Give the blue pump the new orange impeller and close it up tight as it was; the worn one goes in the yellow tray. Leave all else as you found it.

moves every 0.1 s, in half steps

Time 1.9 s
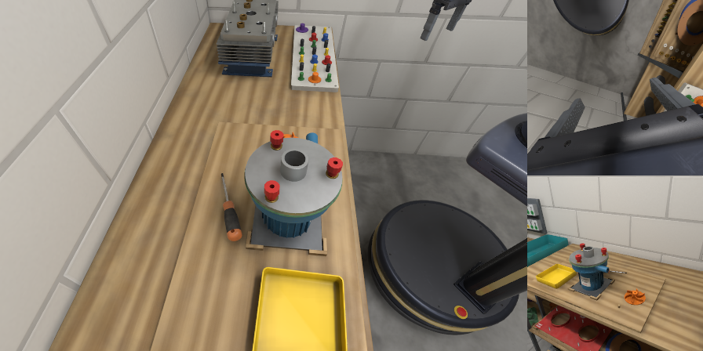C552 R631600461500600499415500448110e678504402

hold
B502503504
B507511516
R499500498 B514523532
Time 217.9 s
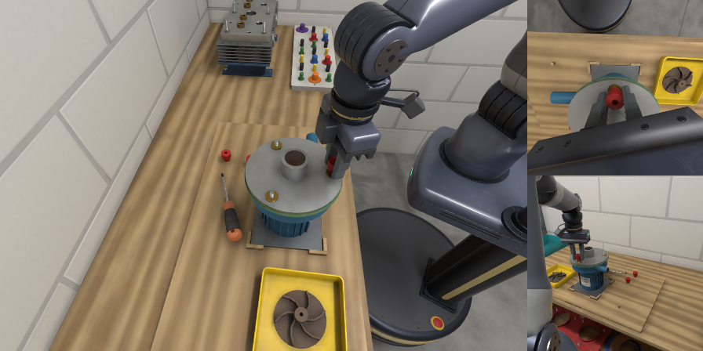C552 R532600327501600500523500403025e604506354

R503498500498620501500
R503498500498622501500
R503498500500622500500
R503498500500620500500
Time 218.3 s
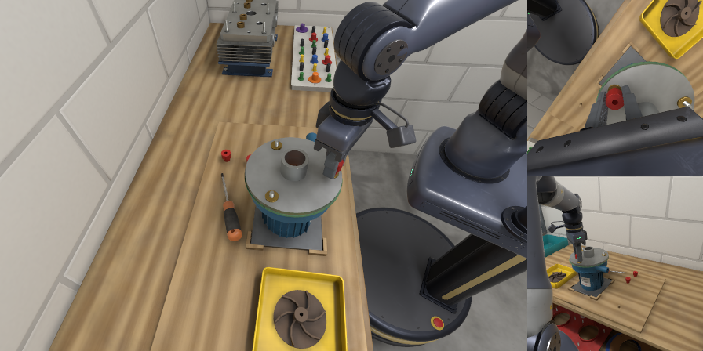C552 R532600327501600500430500428025e604506354

R503498500498620501500
R502498499500620500500
R502498499500618500500
R500498500498622501500
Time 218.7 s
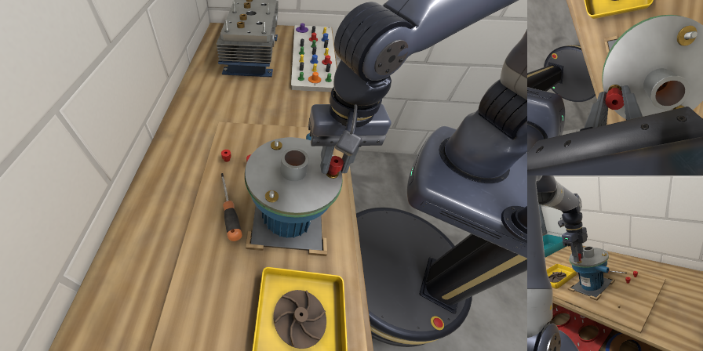C552 R532600327501600500400501510025e604506354

R500498500498620501500
R500498500500618500500
R500498500500612500500
R500498500498572501500
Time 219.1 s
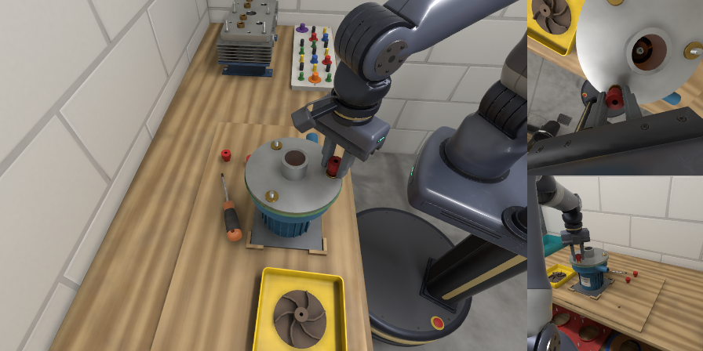C552 R532600327501600500439500579025e604506354

R500498500498528501500
hold
hold
R500498500500450500510
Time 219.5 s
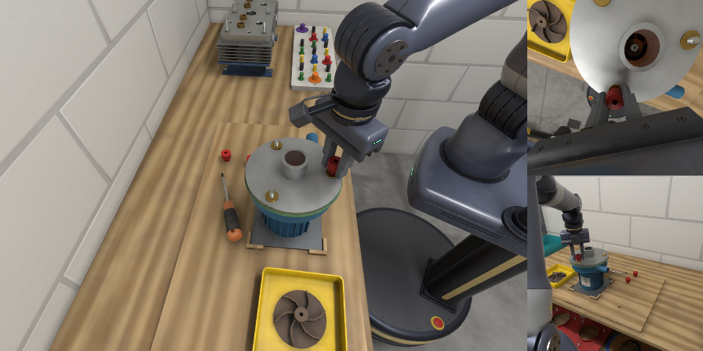C552 R532600327501600500441500580025e604506354

R500498500501400502500
R500498500501378502500
R503500503500376500500
R503500503500378500500
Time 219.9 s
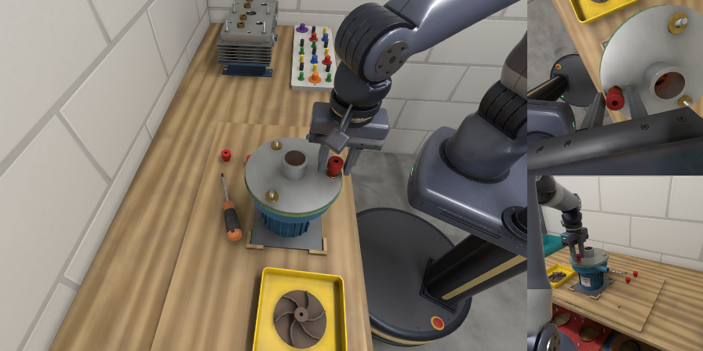C552 R532600327500600500401500516035e604506354

R503500503500380500500
R501498502500382500500
R501498502500378500500
R501498502500378500500
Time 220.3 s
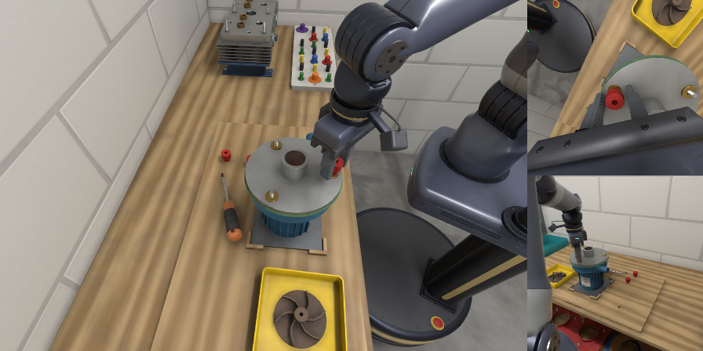C552 R532600327500600500426500432035e604506354

R501498502500380500500
R501498502500380500500
R501500502500380500500
R503500503501378502500
